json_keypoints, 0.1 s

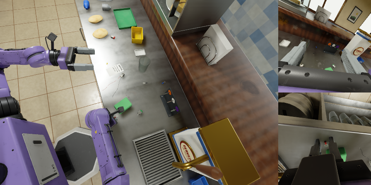R 444 13 20, 28 2 -96, -12 99 -1, 24. L 480 252 255, 89 -44 -7, -41 -87 28, 94. Base. Camera 427 -116 773, 28 23 -93, 85 -52 12
{"right": {"points": [410.8, 10.2, 135.3, 446.8, -9.0, 20.3, 441.3, 34.9, 19.7]}, "left": {"points": [372.8, 305.2, 263.4, 456.6, 202.4, 270.9, 503.3, 301.5, 239.3]}, "base": [0.0, 0.0, 0.000]}

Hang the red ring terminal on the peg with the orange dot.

{"right": {"points": [381.1, 7.0, 129.4, 450.8, -7.6, 30.4, 445.8, 36.4, 30.2]}, "left": {"points": [372.4, 305.3, 263.6, 456.4, 202.6, 271.1, 503.0, 301.7, 239.4]}, "base": [0.2, 0.0, 0.000]}
